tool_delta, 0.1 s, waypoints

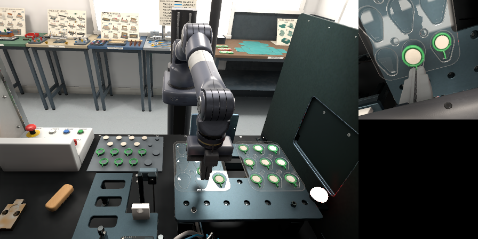R 89 458 413, 0 100 0, 100 0 4, 1. Base. Camera 646, 2 56 83, 100 -4 0

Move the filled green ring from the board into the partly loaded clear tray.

R500500508500500500499 B500500500
